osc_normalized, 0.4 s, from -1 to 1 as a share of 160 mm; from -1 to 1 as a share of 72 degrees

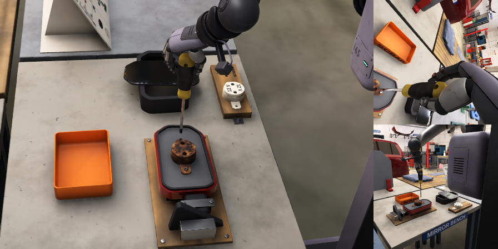R 461 -53 269, -14 -26 -95, 89 -45 0, 26, tips 13 17 104, 20 56 105, 5 56 105, -8 36 46. Base. Camera 665 871 969, -17 -73 -67, -98 18 6

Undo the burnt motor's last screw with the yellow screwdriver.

[0.001, 0.101, -0.003, 0.001, 0.000, -0.708, 0.73, 0.000, 0.000, 0.000, 0.000, 0.000, 0.000, 0.000, 0.000, 0.000, 0.000, 0.000, 0.000, 0.000, 0.000, 0.000]
